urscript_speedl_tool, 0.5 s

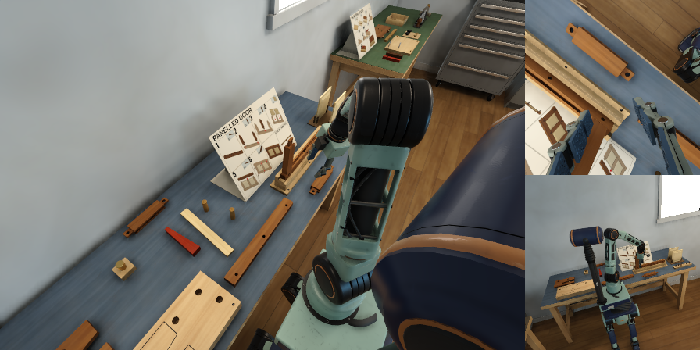R 201 662 646, -16 96 23, 29 27 -92, 65. Base. Camera 835, 1 74 67, 100 -1 0

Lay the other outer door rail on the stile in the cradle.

speedl(in_tool([0.113, -0.045, 0.081, -0.20, 0.42, -0.76]), a=5)
rq_move(136)
set_base([0.000, 0.000, 0.000])
